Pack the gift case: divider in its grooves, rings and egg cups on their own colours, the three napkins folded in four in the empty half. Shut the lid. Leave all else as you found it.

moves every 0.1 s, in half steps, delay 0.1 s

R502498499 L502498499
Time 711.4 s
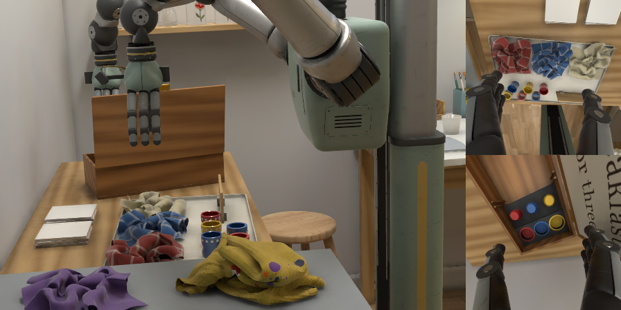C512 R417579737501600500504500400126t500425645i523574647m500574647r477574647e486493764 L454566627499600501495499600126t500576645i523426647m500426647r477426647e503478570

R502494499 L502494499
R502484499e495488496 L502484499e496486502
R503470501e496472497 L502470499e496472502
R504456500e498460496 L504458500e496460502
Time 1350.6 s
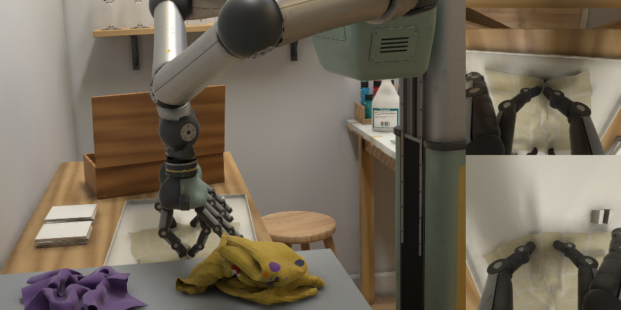C512 R469621642499599512600500505026t500479645i523603629m500523646r477603629e466504692 L472617589499600500400499497001t500508644i523403634m500490646r477398630e508510535

Rt500496498m500503501 L502466504
Rt500493501m500506502 L500468504
Rt500493502m500507502 L501472506
Rm500506502 L501476506
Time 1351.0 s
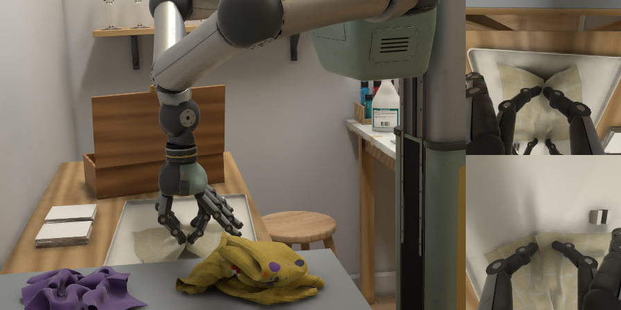C512 R470621642500599512600499505023t500480643i523603629m500522646r477603629e466504691 L472610590499600500400499497001t500508644i523403634m500490646r477398630e508506534

Rm500504501 L502484504
Rt500496502m500502501
Rt500495503
Rt500493503
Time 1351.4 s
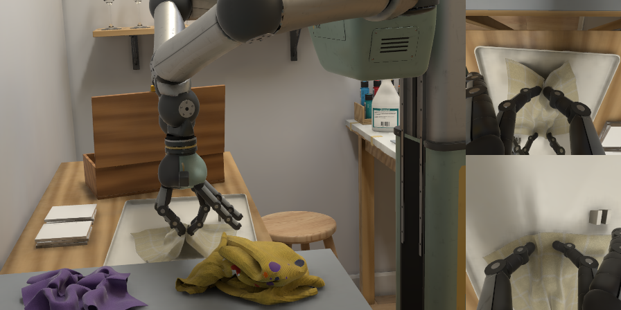C512 R470621642500599512600499505027t500477644i523603629m500523646r477603629e466504691 L472607590499600500400499497001t500508644i523403634m500490646r477398630e508505534

Rt500492503
Rt500491503
Rt500491502
hold
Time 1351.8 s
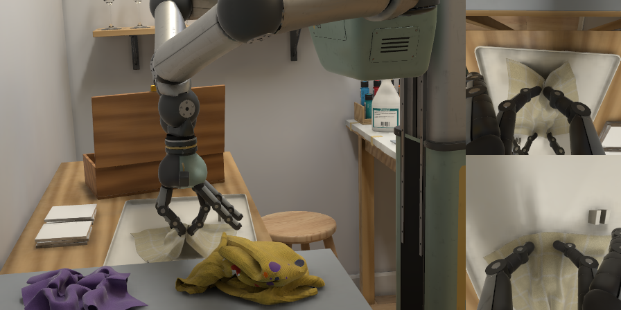C512 R470621642499599512600500505031t500475646i523603629m500524647r477603629e466504692 L473607590499600500400499497001t500508644i523403634m500490646r477398630e508505534

Rt500492501
R502508504t500494500
Rt500496499
Rt500498499
Rt500501499
Rt500504499m500496501
Rt500506500
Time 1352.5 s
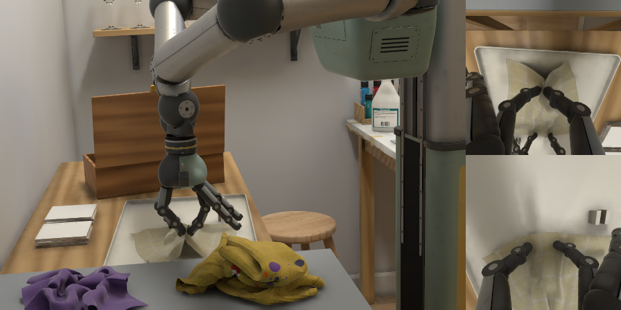C512 R470621642500599512600499505033t500473644i523603629m500524646r477603629e466504691 L472607590499600500400499497001t500508644i523403634m500490646r477398630e508505534

Rt500508501
R499506503t500504501
Rt500501502
Rt500498502m500499501
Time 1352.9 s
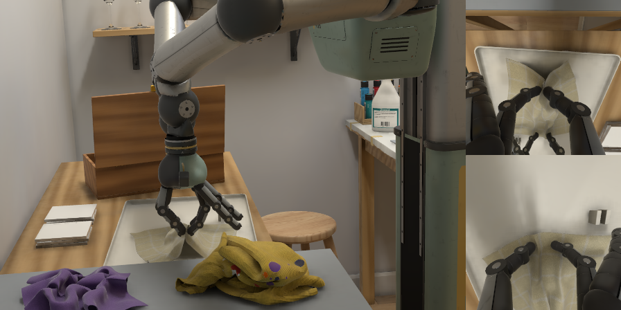C512 R470621642500599512600499505024t500479645i523603629m500520646r477603629e466504692 L472607590499600500400499497001t500508644i523402634m500490646r477398630e508505534

Rt500494502m500498501
Rt500491502
Rt500488501
Rm500498500
